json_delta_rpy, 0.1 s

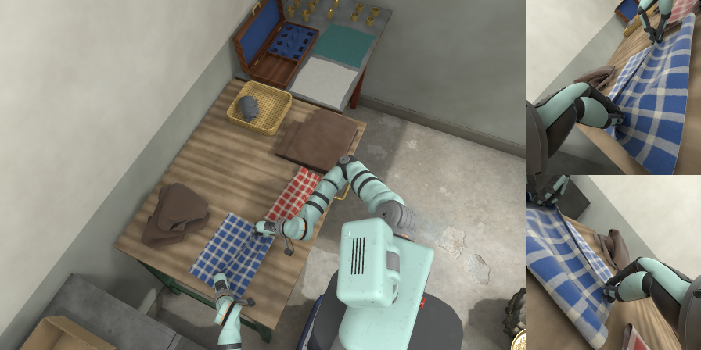R 509 -113 828, 41 7 -91, 89 15 42, 0, tips 16 38 104, 19 46 107, 4 29 99. L 534 98 829, 21 -18 -96, -74 62 -27, 0, tips 11 -34 105, 18 -37 104, 4 -41 106. Base. Camera 196 309 2148, 26 -43 -86, -89 -45 -5

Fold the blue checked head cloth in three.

{}
